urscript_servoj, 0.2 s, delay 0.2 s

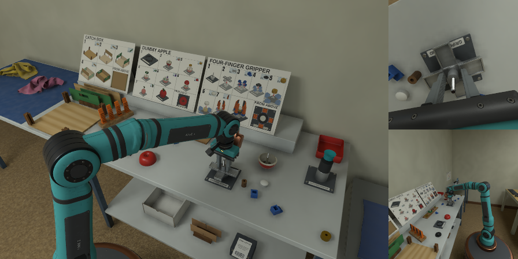R joints -44 9 100 0 71 -18, 544 467 61, 0 0 -100, -89 46 0, 33. Base. Camera 563 -353 891, -13 78 -61, 99 15 -3
servoj([-0.7689, 0.1536, 1.7442, -0.0040, 1.2428, -0.3197])
rq_move(179)
set_base([0.000, 0.000, 0.0000])

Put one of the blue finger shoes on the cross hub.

servoj([-0.7686, 0.1474, 1.7233, -0.0037, 1.2705, -0.3202])
rq_move(175)
